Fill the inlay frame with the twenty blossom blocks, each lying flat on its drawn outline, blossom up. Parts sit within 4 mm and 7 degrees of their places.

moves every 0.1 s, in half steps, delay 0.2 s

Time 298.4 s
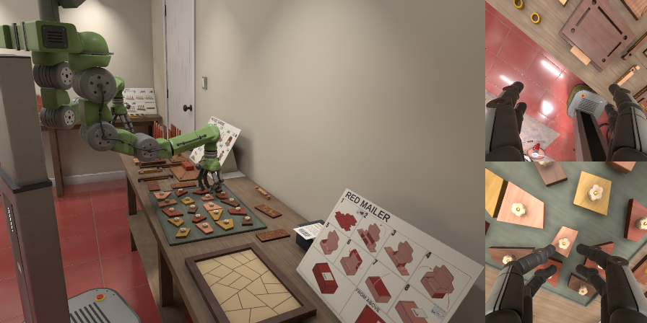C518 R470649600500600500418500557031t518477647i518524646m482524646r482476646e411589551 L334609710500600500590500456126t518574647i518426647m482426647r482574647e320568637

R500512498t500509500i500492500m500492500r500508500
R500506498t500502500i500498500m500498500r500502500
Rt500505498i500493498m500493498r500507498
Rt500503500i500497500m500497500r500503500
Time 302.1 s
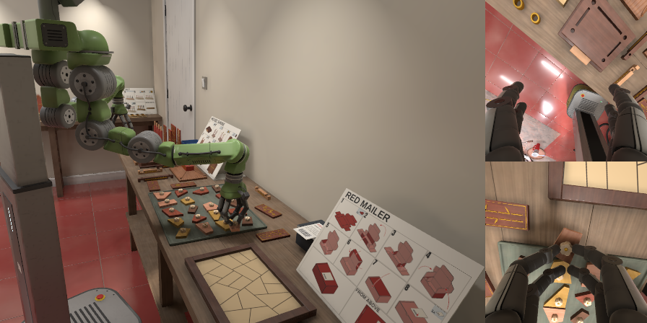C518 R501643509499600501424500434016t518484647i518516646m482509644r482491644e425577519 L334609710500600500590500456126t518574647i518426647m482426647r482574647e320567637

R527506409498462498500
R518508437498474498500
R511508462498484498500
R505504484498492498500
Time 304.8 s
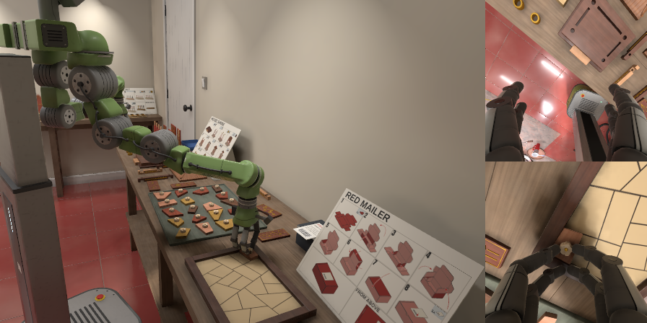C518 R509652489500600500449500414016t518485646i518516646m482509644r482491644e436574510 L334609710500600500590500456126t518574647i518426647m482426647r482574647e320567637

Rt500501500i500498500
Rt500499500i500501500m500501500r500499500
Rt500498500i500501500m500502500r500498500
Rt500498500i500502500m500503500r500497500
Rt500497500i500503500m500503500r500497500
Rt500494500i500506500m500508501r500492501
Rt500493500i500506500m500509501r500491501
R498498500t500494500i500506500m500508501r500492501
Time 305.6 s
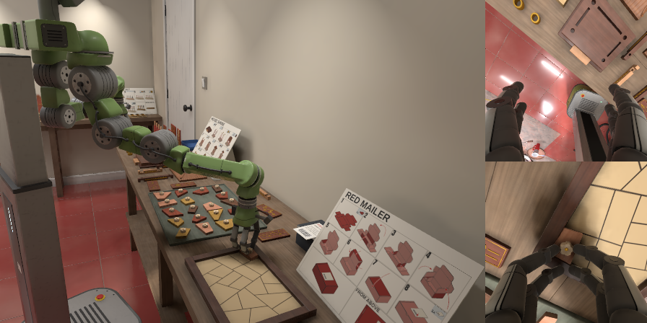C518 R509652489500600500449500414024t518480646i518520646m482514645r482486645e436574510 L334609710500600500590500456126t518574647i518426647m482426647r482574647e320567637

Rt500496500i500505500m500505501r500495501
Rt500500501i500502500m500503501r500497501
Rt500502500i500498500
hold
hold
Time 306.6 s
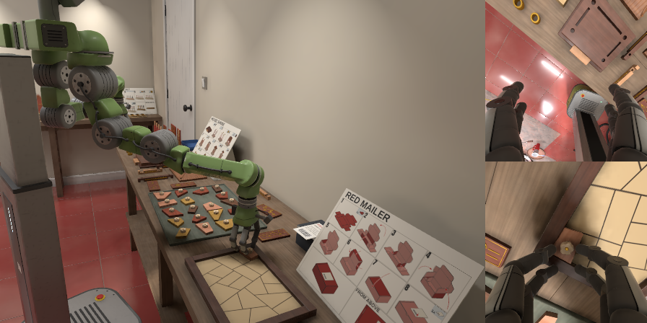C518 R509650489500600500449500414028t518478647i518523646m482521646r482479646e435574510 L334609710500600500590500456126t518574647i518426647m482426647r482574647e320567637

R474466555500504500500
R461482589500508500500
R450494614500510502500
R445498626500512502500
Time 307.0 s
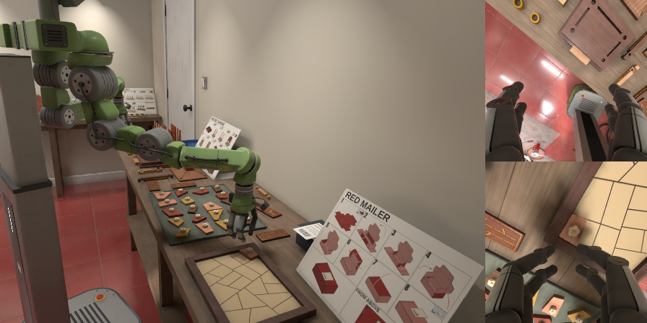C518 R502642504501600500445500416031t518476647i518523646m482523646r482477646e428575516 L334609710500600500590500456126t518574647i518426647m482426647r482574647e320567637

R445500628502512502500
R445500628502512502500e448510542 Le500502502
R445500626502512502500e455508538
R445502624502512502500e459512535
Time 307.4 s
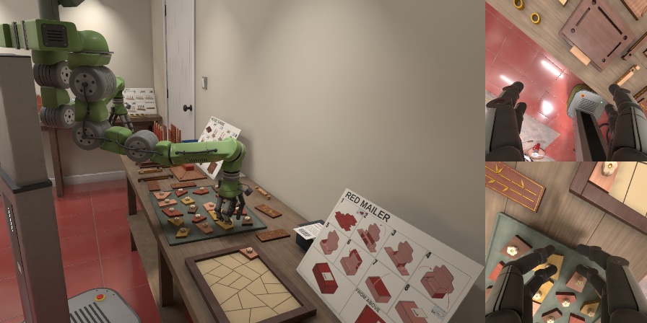C518 R491642531501600500438500421031t518476647i518523646m482523646r482477646e415579526 L334609710500600500590500456126t518574647i518426647m482426647r482574647e320567637

R445504626502512502500e465514533
R445502626502512500500e473510531
R447504624502512500500e479508529
R452512612502510502500
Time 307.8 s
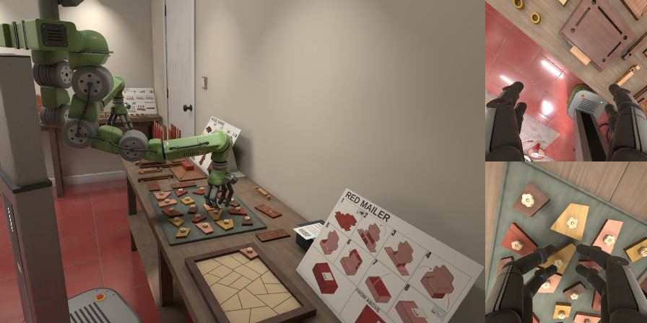C518 R481642555501600500432500427031t518476647i518523646m482523646r482477646e406582533 L334609710500600500590500456126t518574647i518426647m482426647r482574647e320568637

R459518595502508502500
R472520565502506500500
R483518537502504500500
R489512516
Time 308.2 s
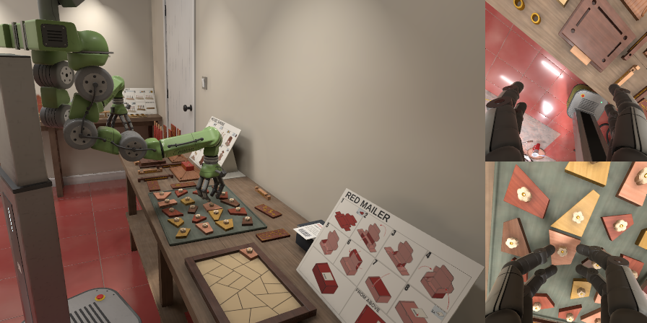C518 R472646576500600499427500431031t518476647i518523646m482523646r482477646e404584539 L334609710500600500590500456126t518574647i518426647m482426647r482574647e320568637

R496504504
hold
hold
hold
hold
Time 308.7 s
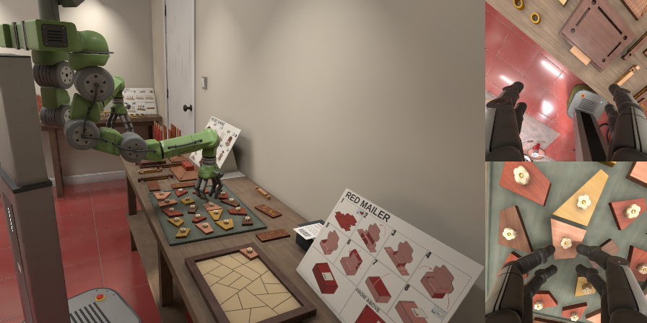C518 R471647578500600500427500432031t518476647i518523646m482523646r482477646e404584539 L334609710500600500590500456126t518574647i518426647m482426647r482574647e320568637

R500500498
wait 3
R500510496
R500520494
R498522496
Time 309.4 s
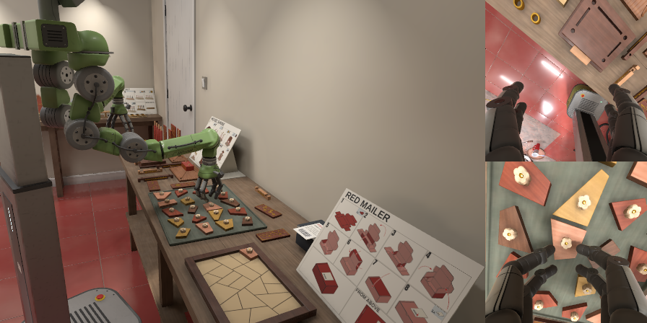C518 R471648578500600500427500432031t518476647i518523646m482523646r482477646e404585539 L334609710500600500590500456126t518574647i518426647m482426647r482574647e320568637

R498518498t500503500i500498500m500498500r500502500
R500512498t500508500i500493500m500492500r500508500
R500506498t500502500i500499500m500498500r500502500
R498502498t500505498i500493498m500493498r500507498
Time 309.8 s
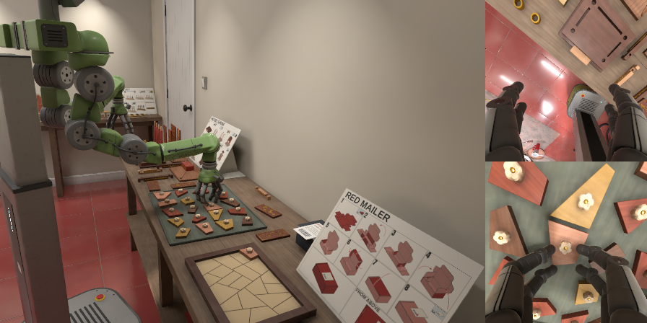C518 R471652577500600500427500431027t518479647i518522646m482521646r482479646e404586539 L334609710500600500590500456126t518574647i518426647m482426647r482574647e320568637

R498500498t500503500i500497500m500497500r500503500
Rm500496501r500504501
Rt500503501i500498501m500498501r500502501
Rt500501500i500499500m500501500r500499500
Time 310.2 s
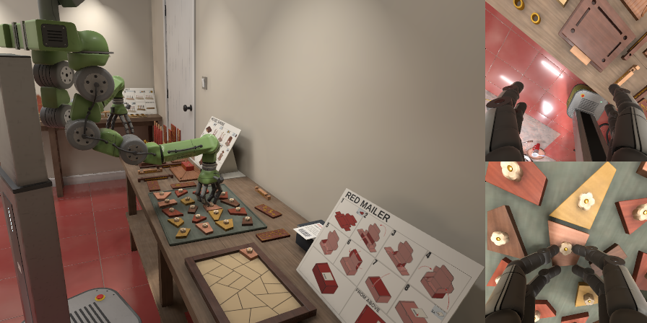C518 R471653577500600500427500432018t518483646i518518646m482516646r482484646e404587539 L334609710500600500590500456126t518574647i518426647m482426647r482574647e320568637

Rt500503498i500494498m500496498r500504498
Rt500504498m500495498r500505498
Rt500505498i500493498m500493498r500507498
R500496498
R500476498
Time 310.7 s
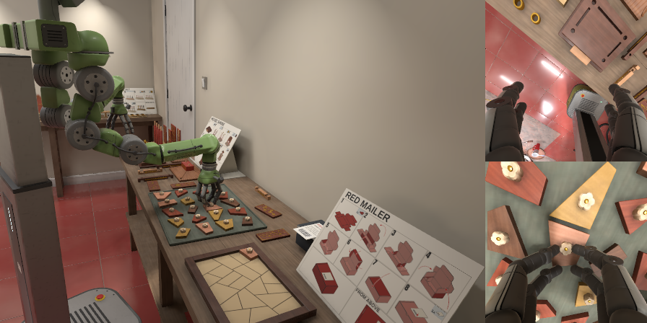C518 R471653577500600500427500432016t518484646i518517646m482512645r482488645e404587539 L334609710500600500590500456126t518574647i518426647m482426647r482574647e320568637

R500456494500502500500m500499500r500501500
R501450470500512500500
R504460442500524500500
R509476408500538500500
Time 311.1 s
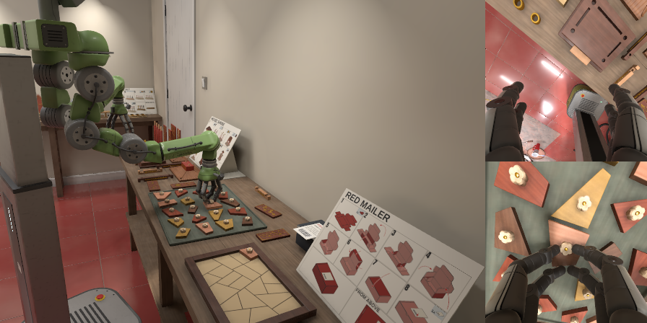C518 R471645575500600500425500434016t518484646i518516646m482509644r482491644e403584538 L334609710500600500590500456126t518574647i518426647m482426647r482574647e320568637

R512490380500548502500
R513498370500552502500
R513500370498554500500
R513502370498554500500
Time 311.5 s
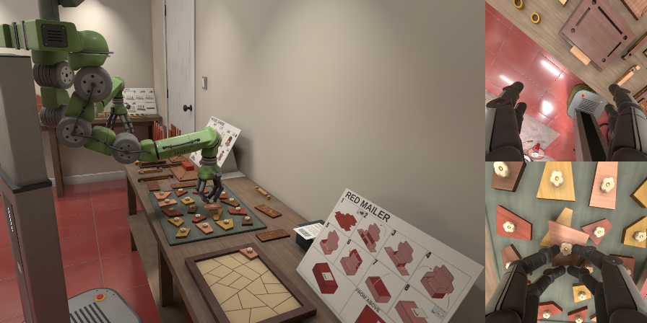C518 R474642552500600501407501462016t518484646i518516646m482509644r482491644e400584531 L334609710500600500590500456126t518574647i518426647m482426647r482574647e320568637

R513502370498554502500
R515500370498554500500
R515500368498554500500e519496473
R513500368498554500500e527494469
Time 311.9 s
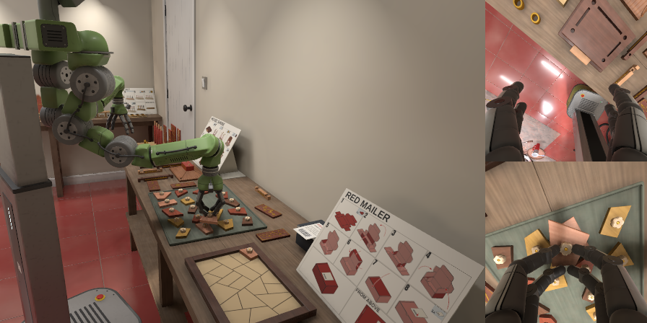C518 R477642524500600501400500502016t518484646i518516646m482509644r482491644e400585525 L334609710500600500590500456126t518574647i518426647m482426647r482574647e320568637

R513500368498552500500e531494465
R513500368498552500500
R513500372498552500500
R512504384498548500500
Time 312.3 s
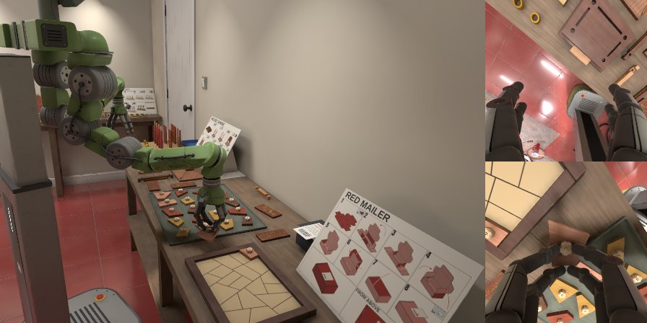C518 R480643499500600501407500536016t518484646i518516646m482509644r482491644e407584518 L334609710500600500590500456126t518574647i518426647m482426647r482574647e320568637

R510508402498540500500
R507510430498528500500
R504508458498518500500
R501504482
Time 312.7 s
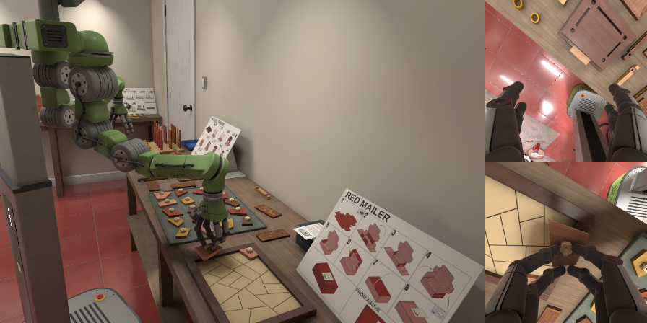C518 R483644476500600501424499565016t518484646i518516646m482509644r482491644e414583509 L334609710500600500590500456126t518574647i518426647m482426647r482574647e320568637

R500500494498502498500
hold
hold
hold
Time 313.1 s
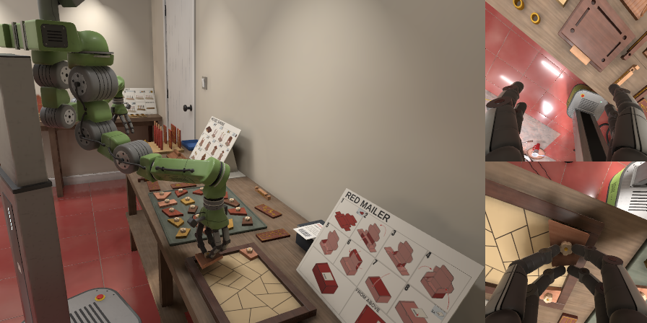C518 R483645472500600500427500569016t518484646i518516646m482509644r482491644e415583508 L334609710500600500590500456126t518574647i518426647m482426647r482574647e320568637

hold
R498508500
R498516502500498500500
R498518502
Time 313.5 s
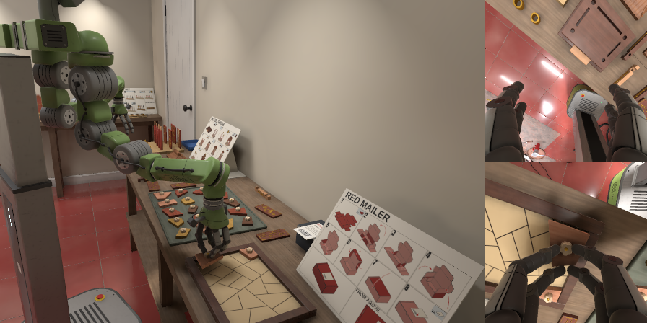C518 R483646472500600500427500569016t518484646i518516646m482509644r482491644e415584508 L334609710500600500590500456126t518574647i518426647m482426647r482574647e320568637

R498516500
R496514498
R496510498
R496508500
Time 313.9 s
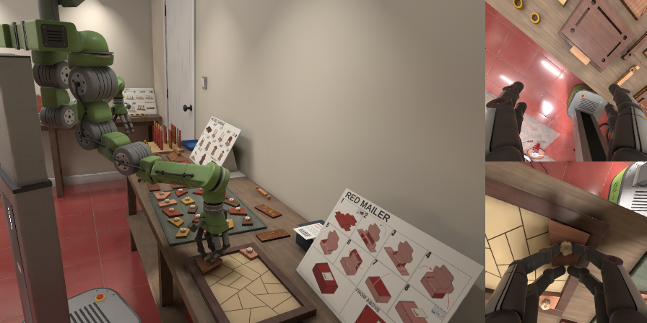C518 R483650473500600500427500568016t518484646i518516646m482509644r482491644e415585508 L334609710500600500590500456126t518574647i518426647m482426647r482574647e320568637

R496506500t500504499i500493497
hold
R498500500
hold
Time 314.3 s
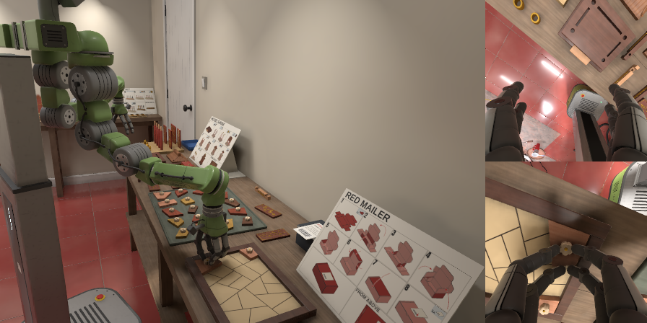C518 R483651473500600500427500568016t518484646i518516646m482509644r482491644e414586508 L334609710500600500590500456126t518574647i518426647m482426647r482574647e320568637

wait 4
R496500500
hold
hold
R498500500
R498500502t500504499i500495499
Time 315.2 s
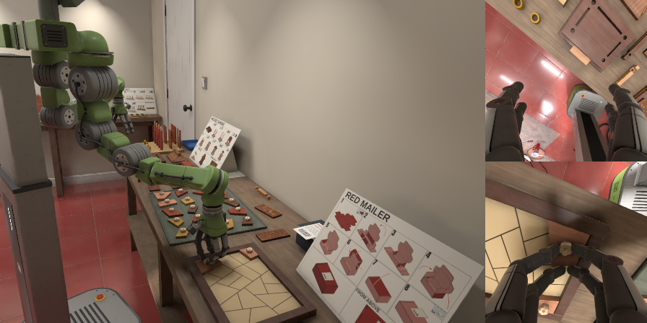C518 R483651473500600500427500568016t518484646i518516646m482509644r482491644e414586508 L334609710500600500590500456126t518574647i518426647m482426647r482574647e320568637

Rt500501500i500498500
Rt500499500i500501500m500501500r500499500
Rt500499500i500501500m500502500r500498500
Rt500498500i500502500m500503500r500497500
Rt500498500i500503500m500503500r500497500
Rt500495500i500505500m500507501r500493501
Rt500495499m500509501r500491501
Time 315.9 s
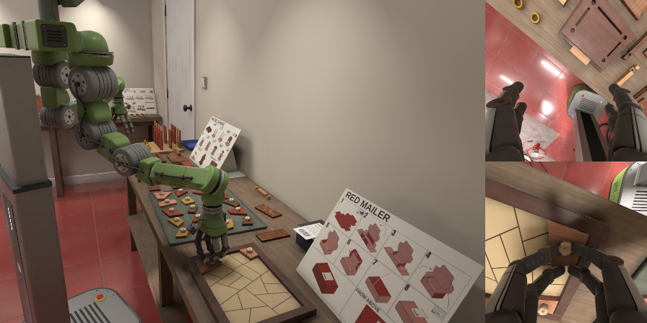C518 R483651473500600500427500568019t518482647i518517646m482511644r482489644e414586508 L334609710500600500590500456126t518574647i518426647m482426647r482574647e320568637

Rt500495500i500502501m500508502r500492502
Rt500499500m500506501r500494501
Rt500501500
Rt500502500
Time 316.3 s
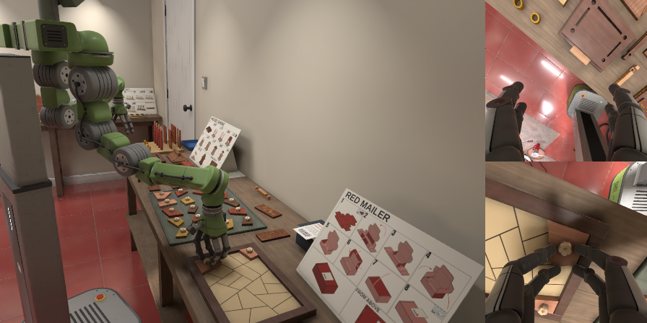C518 R483651473500600500427500568029t518476646i518522647m482520646r482480646e414586508 L334609710500600500590500456126t518574647i518426647m482426647r482574647e320568637

hold
Ri500501499
hold
R498496500
R498476500i500500501
R496456504t500498500i500501500m500502500r500498500
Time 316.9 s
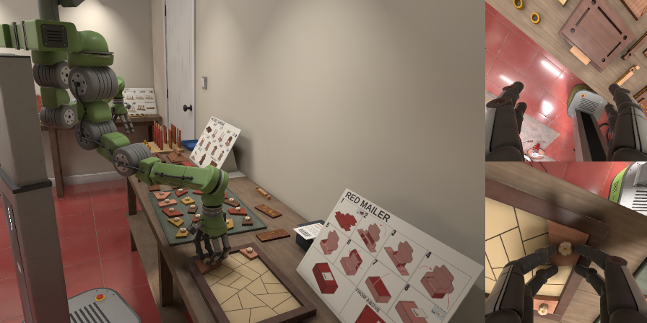C518 R483651473500600500427500568028t518478646i518522646m482521646r482479646e414586508 L334609710500600500590500456126t518574647i518426647m482426647r482574647e320568637

R493456526
R486468554i500501500
R479482589
R476494615500498502500
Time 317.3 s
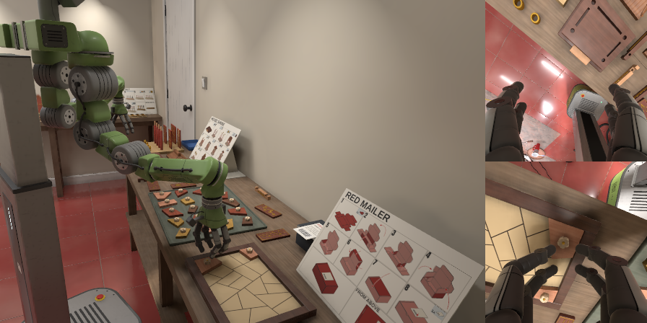C518 R481643479501600500427500568030t518476646i518523646m482523646r482477646e411585512 L334609710500600500590500456126t518574647i518426647m482426647r482574647e320568637

R473500627
R471500629502498500500
R471500629
R471500627e463504529
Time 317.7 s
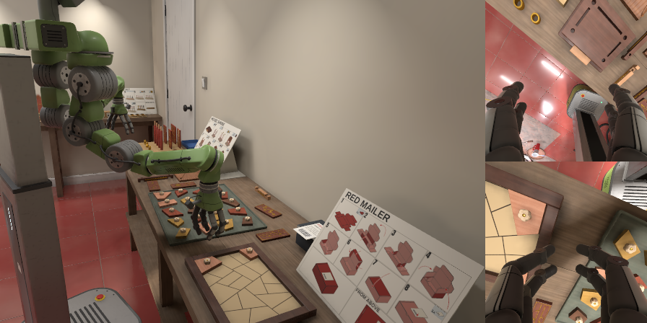C518 R475642506500600499426501567031t518476646i518523646m482523646r482477646e400587522 L334609710500600500590500456126t518574647i518426647m482426647r482574647e320568637

R471502627e471502523
R473506625e479506519
R476514613e487510516
R479518595504498500500
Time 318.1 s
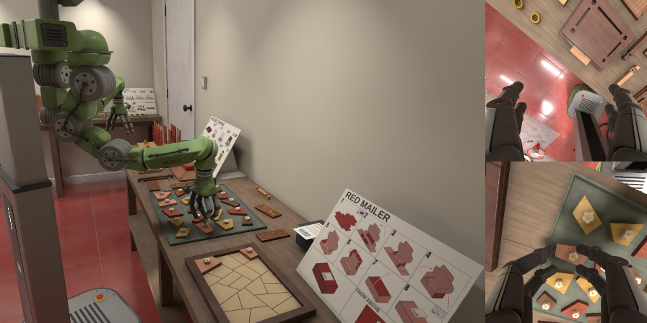C518 R469643533501600499426501567031t518476646i518523646m482523646r482477646e393589527 L334609710500600500590500456126t518574647i518426647m482426647r482574647e320568637

R484520567
R490520542
R495512518
hold
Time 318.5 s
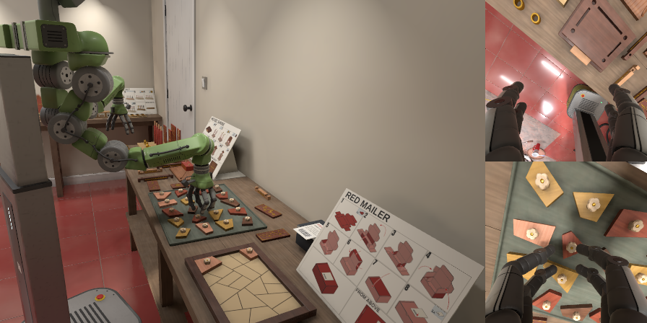C518 R466646548501600500425501566031t518476646i518523646m482523646r482477646e392591529 L334609710500600500590500456126t518574647i518426647m482426647r482574647e320568637

hold
R500500498500500500500
hold
R500502500
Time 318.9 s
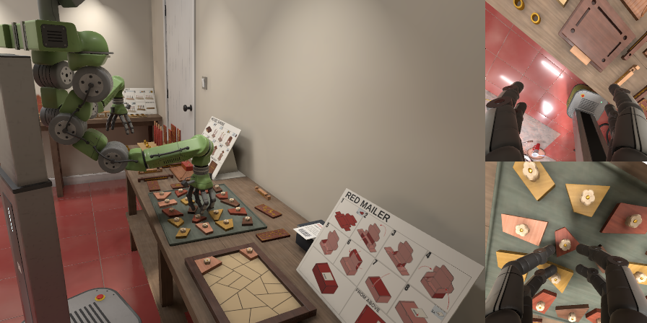C518 R466647549500600500425500566031t518476646i518523646m482523646r482477646e392591529 L334609710500600500590500456126t518574647i518426647m482426647r482574647e320568637

R500510500
R500518498
R500520498
R500518498t500502500i500497500m500498500r500502500
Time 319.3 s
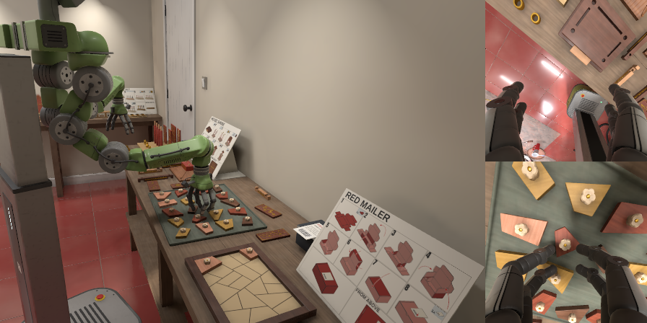C518 R466649550500600500425500566031t518476646i518523646m482523646r482477646e392592529 L334609710500600500590500456126t518574647i518426647m482426647r482574647e320568637

R498512498t500508500i500492500m500493500r500507500
R498508498t500501500i500498500m500499500r500501500
Rt500505499i500493498m500493499r500507499
R500500498t500503500i500497500m500497500r500503500
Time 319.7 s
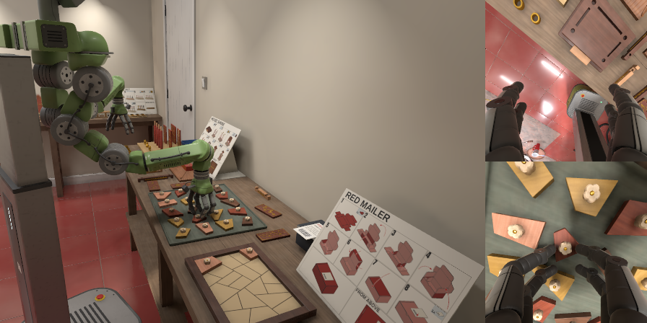C518 R466652550500600500425500566023t518480647i518519647m482520646r482480646e392593529 L334609710500600500590500456126t518574647i518426647m482426647r482574647e320568637

Ri500496500
Rt500501501i500500501m500497501r500503501
Rm500501500r500500501
Rt500504498i500494498m500495498r500505498
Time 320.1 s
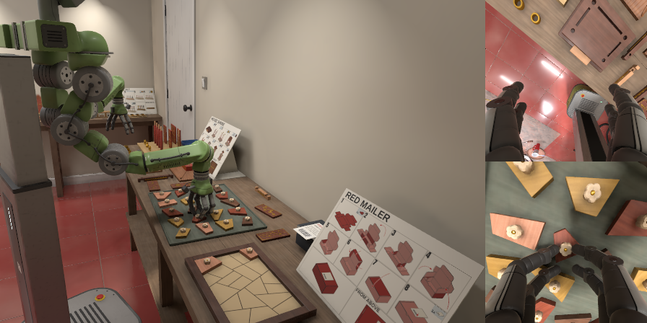C518 R466653550500600500425500566018t518482647i518517647m482516647r482484647e392593529 L334609710500600500590500456126t518574647i518426647m482426647r482574647e320568637

Rt500505498i500493498m500495498r500505498
Rt500506498i500492497m500494498r500506497
R500496498r500504499
R500476498
R500456494500502500500i500493498
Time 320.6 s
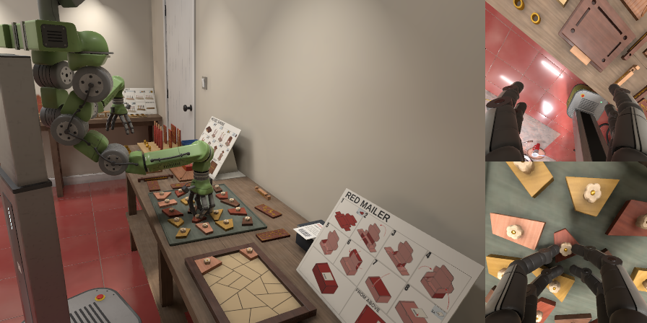C518 R466653550500600500425500566016t518484646i518516646m482511644r482489644e392593529 L334609710500600500590500456126t518574647i518426647m482426647r482574647e320568637

R503452474500514500500
R508460446500530502500
R515476412500548502500
R520492387500562500500
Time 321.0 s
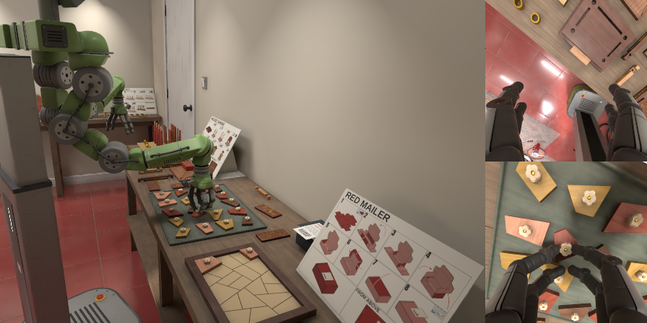C518 R467644546501600500430500572016t518484647i518516646m482510644r482491644e392590528 L334609710500600500590500456126t518574647i518426647m482426647r482574647e320568637

R525498375500568500500
R525500373500570500500
R523500375498570500500
R522500377498570502500
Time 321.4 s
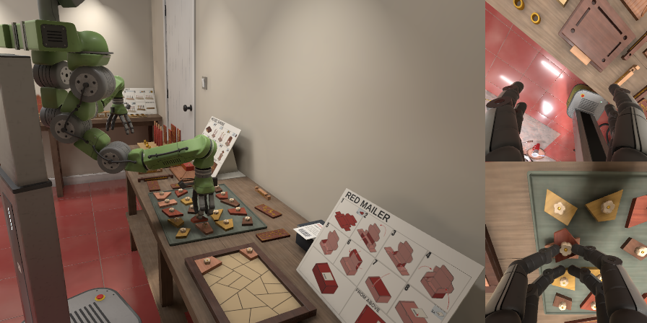C518 R472642522500600501469499595016t518484647i518516646m482510644r482491644e396591524 L334609710500600500590500456126t518574647i518426647m482426647r482574647e320568637

R522500377498570502500
R523498375498568500500e545490460
R523498375498568500500
R523500375498570500500
